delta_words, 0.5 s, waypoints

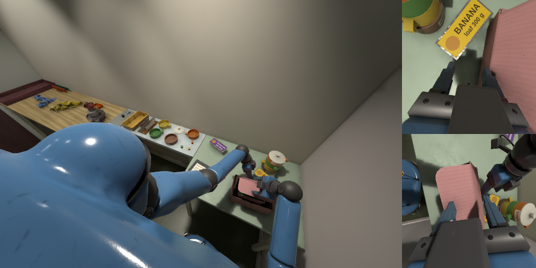R 291 694 295, -16 87 47, 32 -40 86, 60. L 337 826 437, 44 88 -16, -35 0 -94, 60. Base. Camera 919, 0 72 69, 100 0 0

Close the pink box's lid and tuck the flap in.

R left 1 down 53 near 6 tipaway 8 tipright 3 L right 3 down 6 near 5 tipaway 0 B500500500
